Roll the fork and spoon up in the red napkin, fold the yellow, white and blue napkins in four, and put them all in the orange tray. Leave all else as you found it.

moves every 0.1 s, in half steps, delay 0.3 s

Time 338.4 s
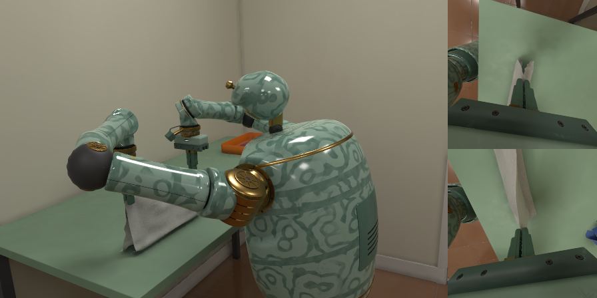C514 R473594571499600500416499554002e525556619 L433594507500600500416500554002e434549435

R542454473 L541454475e534452477
R534466479 L531466480e544440480
R518482489 L518480489e533456487
hold
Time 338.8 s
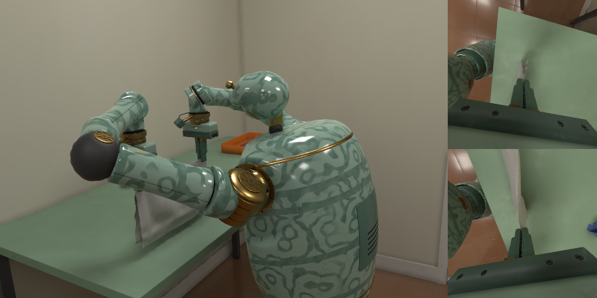C514 R481585566500600500416500554002e529546618 L441585502500600500416500554002e439541430

hold
hold
hold
hold
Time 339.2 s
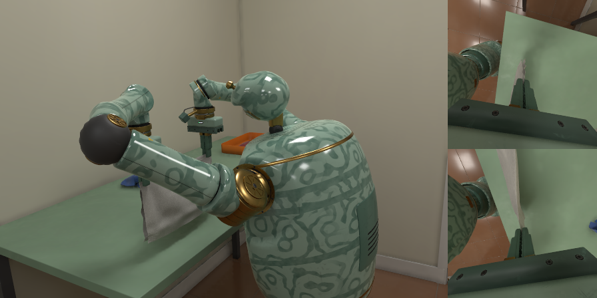C514 R483583565500600500416500554002e530544618 L443583500500600500415500553002e443536428

L502498501e507490498
Le509488499
hold
hold
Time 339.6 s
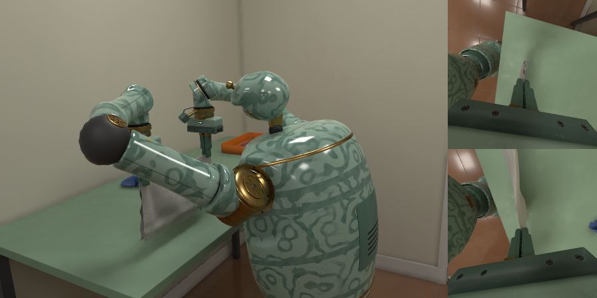C514 R483583565500600500416500554002e530544617 L443583501500600500416500554002e444535428

hold
hold
hold
hold
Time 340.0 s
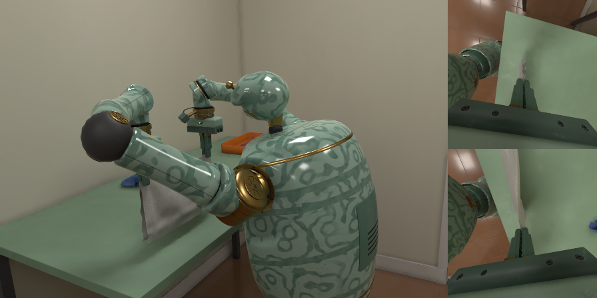C514 R483583565500600500416500554002e530544618 L443583501500600500416500553002e444534428

hold
hold
hold
hold
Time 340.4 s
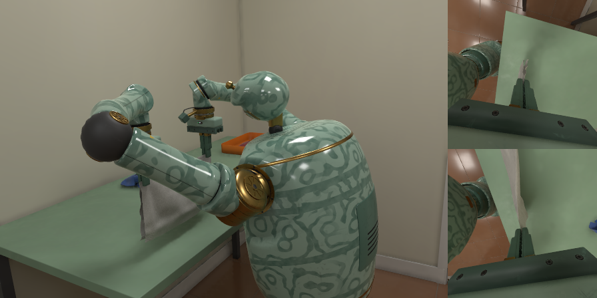C514 R483583565500600500416500554002e530544618 L443583501500600500416500553002e444534428

hold
hold
hold
hold
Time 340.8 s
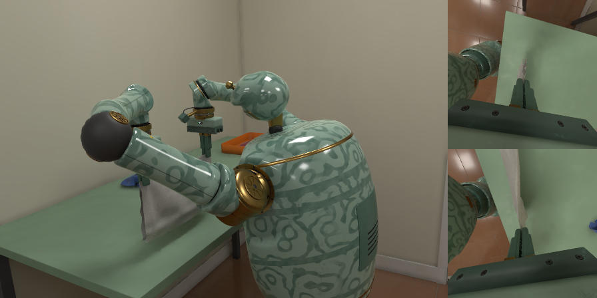C514 R483583565500600500416500554002e530544618 L443583501500600500416500553002e444534428

hold
hold
hold
hold
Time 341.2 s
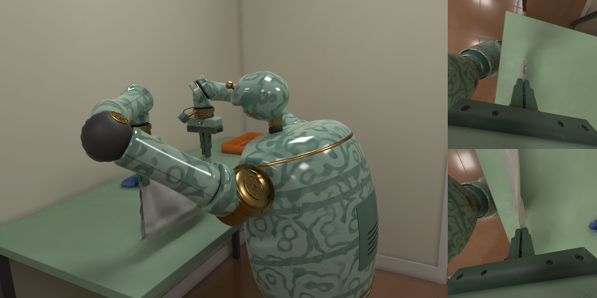C514 R483583565500600500416500554002e530544618 L443583501500600500416500553002e444534428

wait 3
R497528503 L497528501e482524503
R492554506 L492556506e469542505
R484564510497500497500 L482566509499500497500
R479554512495500494500e481552509 L479554512497500495500
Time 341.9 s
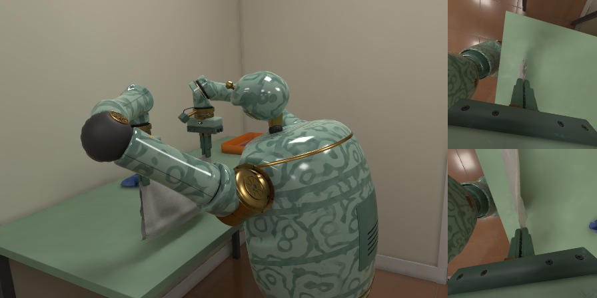C514 R483585565500600500416500554002e530546618 L443585501500600500416500554002e443536428

R476546516495500494500 L476544516495500494500
R471542518495500494500 L471542520495500494500
R466540523495500494500 L464542522496500492500
R466540523498500493500 L464540522497500495500
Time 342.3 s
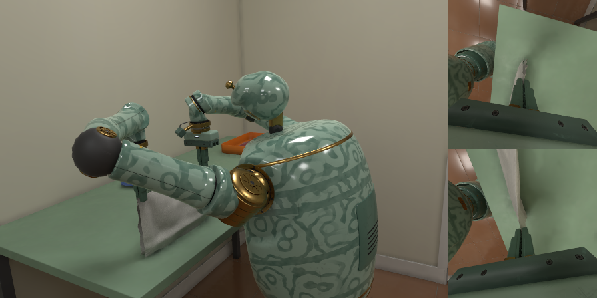C514 R478597568503600498416504554002e526556620 L439597503503600498416504554002e437543432

R466542523496500492500 L464542522495500494500
R463544524494500492500 L461542523496500492500
R460546527494500492500 L459544525495500490500
R456546528494500492500 L456546526494500492500
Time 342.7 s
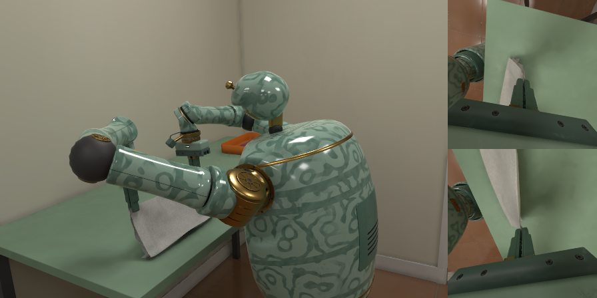C514 R470607573510599494416511553002e522564620 L430607509509599494416511553002e433548439

R456546528494500492500 L456544528494500492500
R455544530494500492500 L453544529496500492500
R450546532495500490500 L448546532494500492500
R446546533495500490500 L446546533495500490500
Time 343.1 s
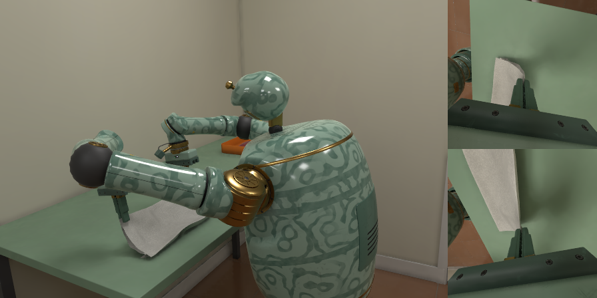C514 R461615579516598489417519553002e517572617 L422616514516598490417519553002e429554449

R448542532495500490500 L448542532493500489500
R456538528495500490500 L453536529493500489500
R468530521496500492500 L466528523495500494500
R476522516497500495500 L476520517499500497500
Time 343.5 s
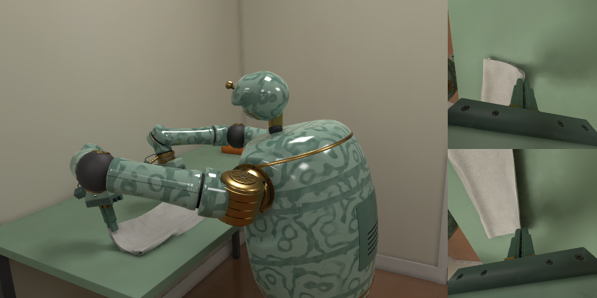C514 R450625586524596485419528552002e508578608 L411626521524596485419528552002e427562463

R482512509499500497500 L484512512499500497500e503528530
R488508505499500497510 L489510507497500497510e503528524
R494504505498500499508 L495506503499500497508e500520513
R497500501 L497500501e501510504
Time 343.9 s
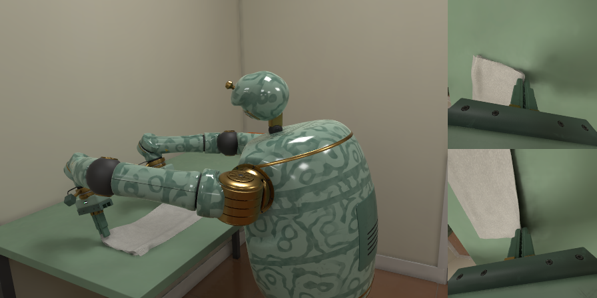C514 R444631589528594482421533551002e502581599 L405631525528594483420533551002e428569474

R500496500 Le499506502
R501496498502498501508 L500498500499500502508
L500498500
R497492501500500500506 L497492501500500500506
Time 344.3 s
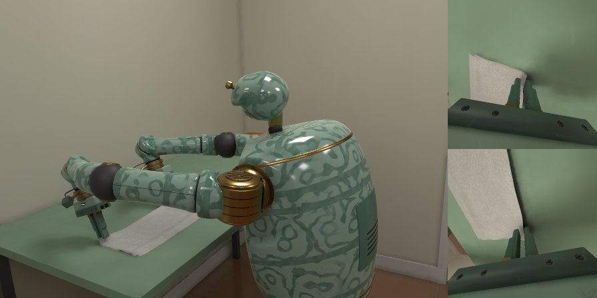C514 R443631590528594481421534550010e500581596 L404631526529594482421534551011e428572475

R489466507 L492466506
R484442512500502500507 L486442512502502501507
R496442507505510504500 L492442512505510504500
R511454499510518507500 L504454508508520507500
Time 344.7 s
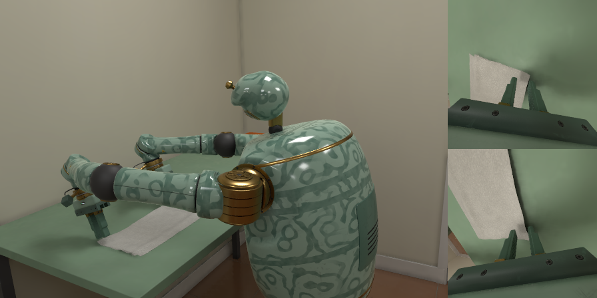C514 R442629591529594481421534550024e499579594 L403629526529594482421534550024e429571477

R528462496513524511507 L516460509512526510507
R545460491515528511500 L528458517515530511500
R559462485515530511507 L535460522517532512507
R563468480515530511500e566480569 L536466524518532510500
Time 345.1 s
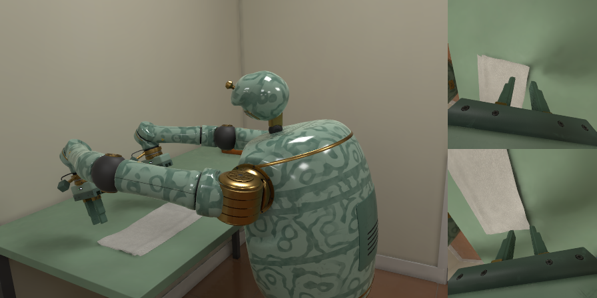C514 R445617591521597485427526563038e503573601 L404618529521596485428526564038e429565476

R558474476513532511506 L534474525516534509504
R550480474510534507500 L530482526512534508500
R546484475508536507507 L525484527508532507504
R544488474506536506500 L526486529506532506500
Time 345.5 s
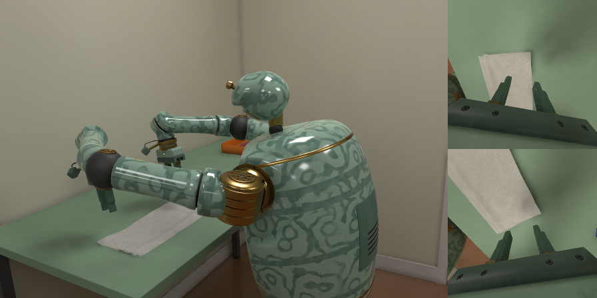C514 R455612588512599492439513578051e517568616 L410612534512599492442514580049e428562470

R541490475506536506506 L526488529506534506503
R539490475506536506500 L525492529506534506500
R539492475506534506506 L524494531506532506504
R539494475506536506500 L523494532508532507500
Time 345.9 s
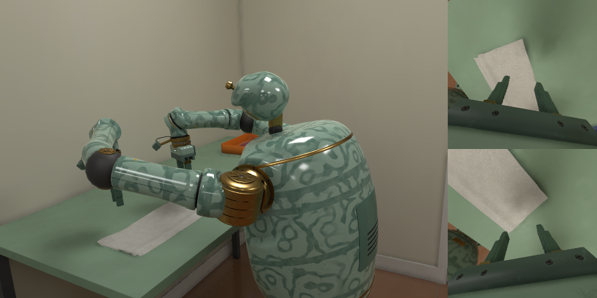C514 R464609583505600496461506592064e524563621 L415609540505600495463506593056e429562472

R533496481505530506500 L520494529506528506500
R518496489501516503500 L512498516503516503500
hold
hold
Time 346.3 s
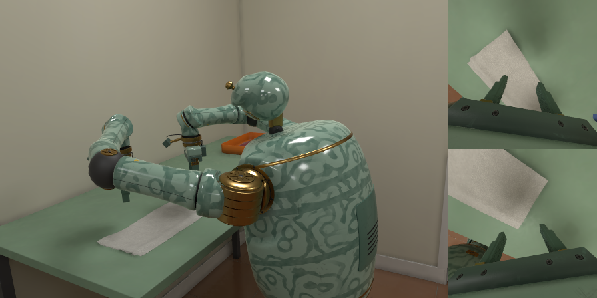C514 R472608578500600500485500599070e529558622 L420607546500600500485501599060e429563475

R500500500500500500500 L501498498
hold
hold
hold
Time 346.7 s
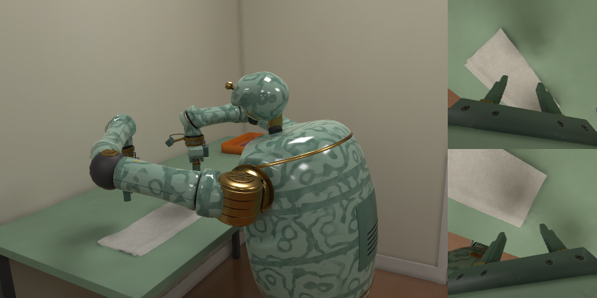C514 R472608577500600500487500599070e529557623 L420608547500600500487500599060e429564476

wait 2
L498500499
R501498498
hold
L503498499
hold
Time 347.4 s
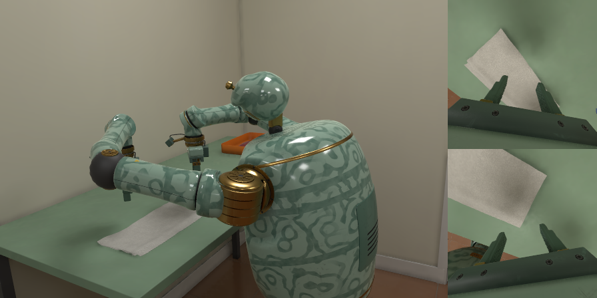C514 R472608577500600500487500599070e529557623 L420608547500600500487500599060e429564476

R495498484500510500500 L505510510500512500500
R486500464500524500503 L510522522500526500500
R480502452500530500500 L512530527500534500500
R479502447502532501500 L512532527502538501503
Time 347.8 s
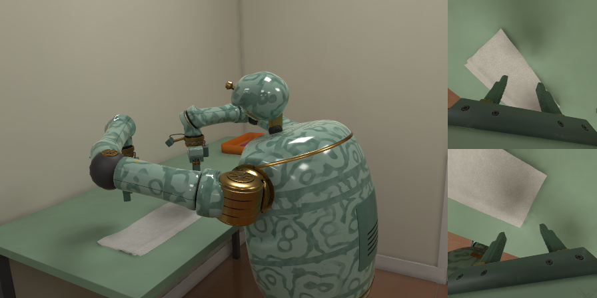C514 R471608575500600500492500600070e528557622 L421609548500600500492500600060e429565476

R477502447502532501500 L511530524502538501500
R477504447499532502500 L510528520500536500500
R475506446499532502500 L509528518500532500500
R475510446499530502500 L508528515502528501500
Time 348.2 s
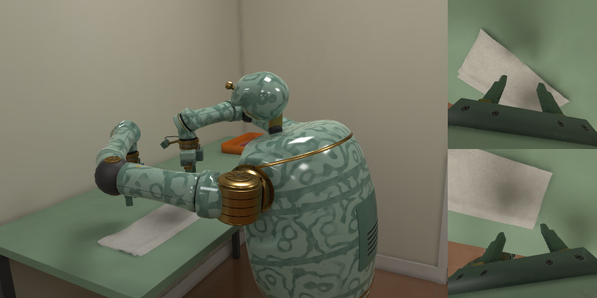C514 R467609564500600500515499599073e521552614 L423616554500600500520500598063e430571482

R474514444500530500500e463500459 L508528513502528501500
R472516443499532502500 L507528511500528500500
R469520444499532502500 L506526508500526500500
R471522445499530502500 L506524508500526500500
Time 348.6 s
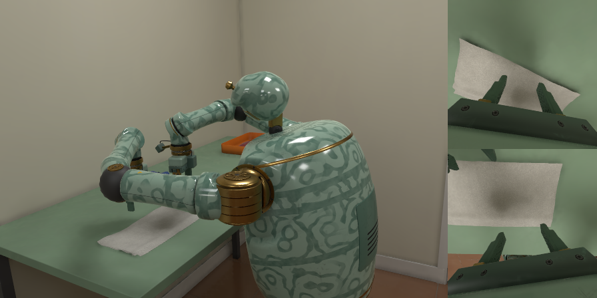C514 R462611554500600500535500594073e512550606 L424621557500600500538500593063e431577485

R481516460500520500500 L505516504500518500500
R493506483 L502506501
hold
R502498501499500502500
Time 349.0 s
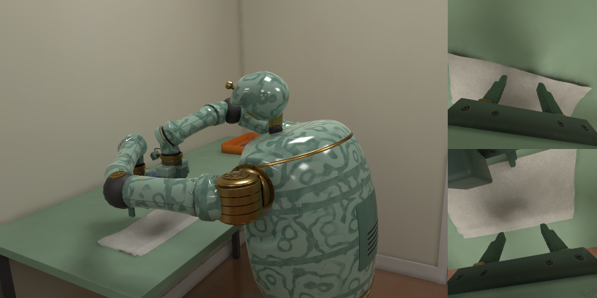C514 R456615544500600500553499585073e505551596 L425626558501600500553500585063e432581487

hold
hold
L502510501
L502522501
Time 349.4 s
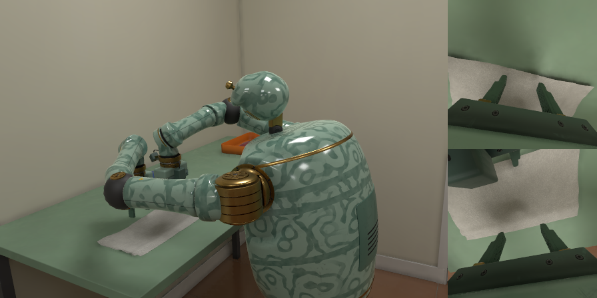C514 R456615544500600500554500584073e505551596 L425626558500600500554500584063e432582487

R501500498 L501530498
L501530498
L501524498
L502516501
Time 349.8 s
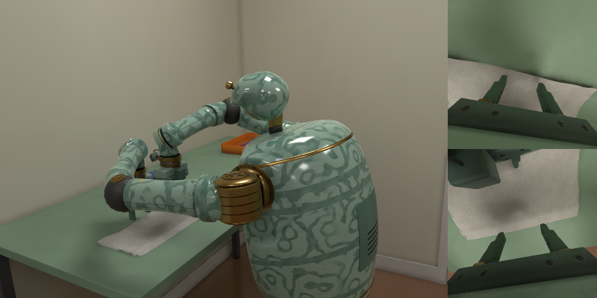C514 R456615543500600500554500584073e505551596 L425631558501600500553500585063e432584487

L502508501
L502504501502500501497
hold
L501502498
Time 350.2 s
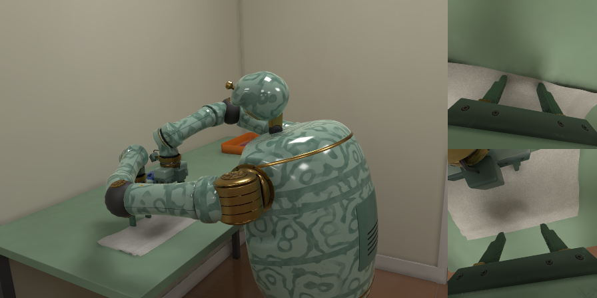C514 R456615543500600500554500584073e505551595 L425635558500600500553500585063e432587487

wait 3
L501500498500500500503
hold
hold
L502502501500500500497
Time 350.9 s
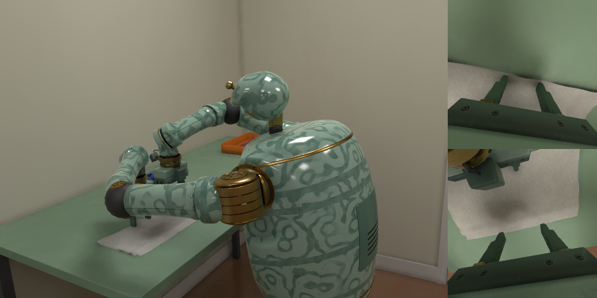C514 R456615543500600500554500584073e505551596 L425635558500600500554500584061e432587486

L502502501500500500490
hold
hold
hold
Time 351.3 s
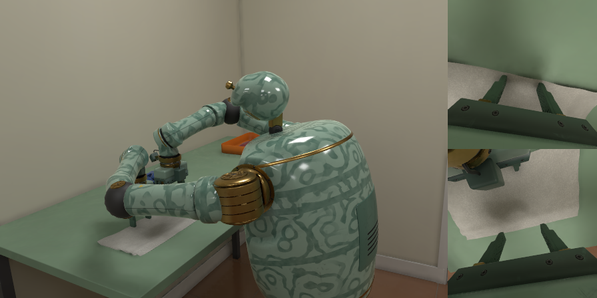C514 R456615543500600500554500584073e505551595 L425635558500600500554500584053e432587486

L501502498500500500494
hold
hold
L500502500
L500502500500500500493
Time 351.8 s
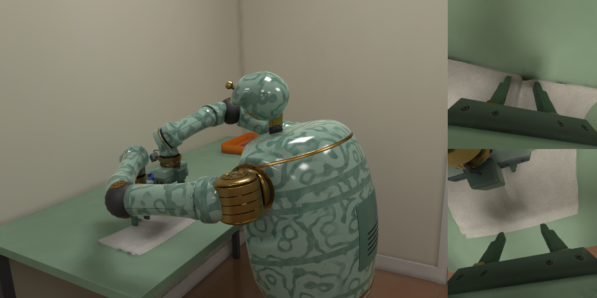C514 R456615543500600500554500584073e505551595 L425635558500600500554500584047e432587486

hold
hold
hold
L501502498500500500493
hold
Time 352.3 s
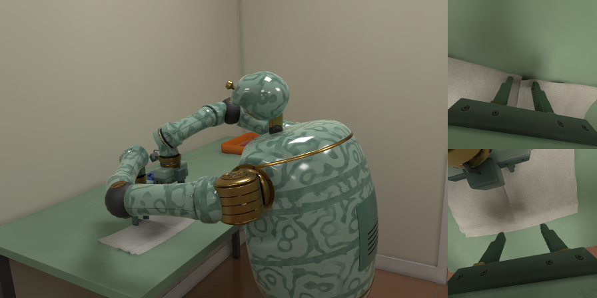C514 R456615543500600500554500584073e505551595 L425635558500600500554500584040e432587486

hold
L502502501
L502502501500500500493
hold
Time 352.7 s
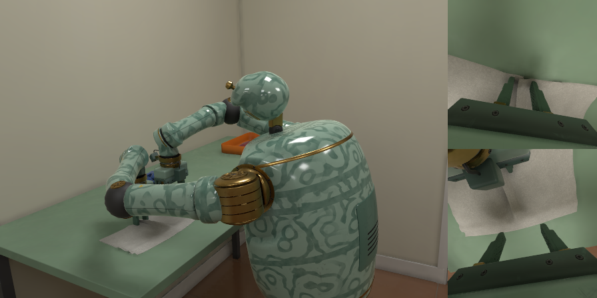C514 R456615543500600500554500584073e505551596 L425635558500600500554500584033e432587486

hold
hold
L501502498500500500493
hold
hold
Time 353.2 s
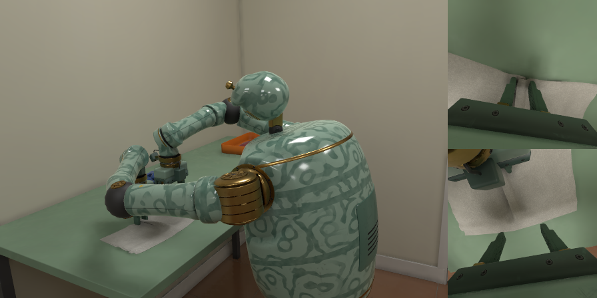C514 R456615543500600500554500584073e505551595 L425635558500600500554500584019e432587486

hold
L500502500500500500493
hold
L500504500500500500494
hold
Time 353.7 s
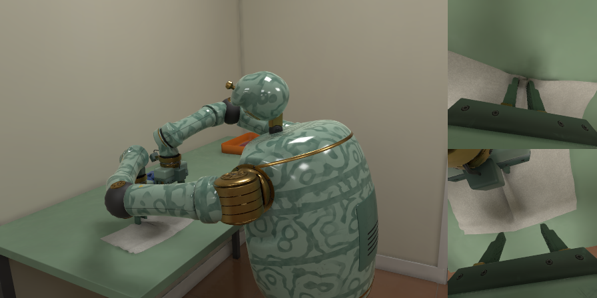C514 R456615543500600500554500584073e505551596 L425635558500600500554500584014e432587486

L501504498498500499494
L501504498498500499494
L500504500500500500500
hold
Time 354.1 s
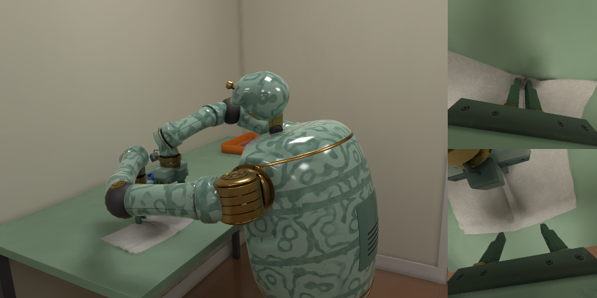C514 R456615543500600500554500584073e505551595 L425635558500600500554500584007e432587486

hold
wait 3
R492512493 L501498498
R483524486 L501492498
R482530484 L500488500
